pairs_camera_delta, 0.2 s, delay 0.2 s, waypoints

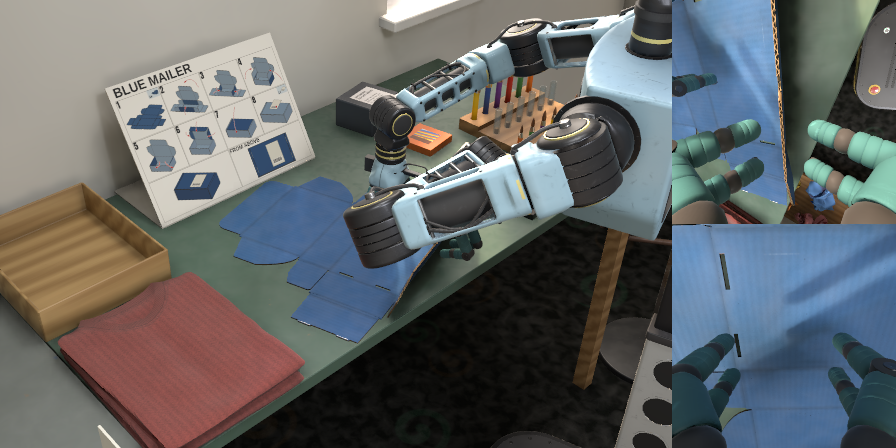R 105 -19 1696, 0 82 58, -50 50 -71, 87, tips 19 -52 131, 19 51 131, -19 52 131, -19 -51 131. L 182 39 1544, -31 64 71, 77 60 -21, 34, tips 19 25 110, 19 -25 110, -19 -24 109, -19 25 110. Base. Camera 1807, 0 -82 -58

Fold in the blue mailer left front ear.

R: position x=-7 y=+18 z=+11 rotation rx=+0.1 ry=+0.5 rz=+0.0 grip=+1 thumb thumb_x=+0 thumb_y=+1 thumb_z=+0 index index_x=+0 index_y=+0 index_z=+0 middle middle_x=+0 middle_y=+0 middle_z=+0 ring ring_x=+0 ring_y=+0 ring_z=+0 | L: position x=+0 y=+6 z=-14 rotation rx=+3.8 ry=+10.2 rz=+8.5 grip=-1 thumb thumb_x=+0 thumb_y=+0 thumb_z=+0 index index_x=+0 index_y=+0 index_z=+0 middle middle_x=+0 middle_y=+0 middle_z=+0 ring ring_x=+0 ring_y=+0 ring_z=+0 | base forward=+0 left=+0 turn_left=+0.0
